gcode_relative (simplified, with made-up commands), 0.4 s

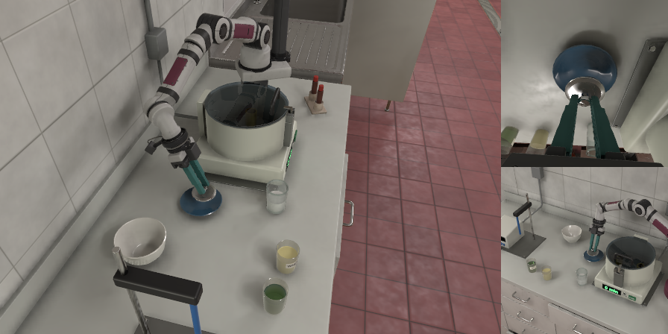R 456 -268 954, 19 34 -92, -86 51 1, 19. Camera 1198 -337 1679, -72 20 -66, 25 97 1

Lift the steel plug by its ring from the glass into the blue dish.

G91 G1 X-2.6 Y-8.7 Z-12.1 A0.1 B-0.1 C0.8 S0.0
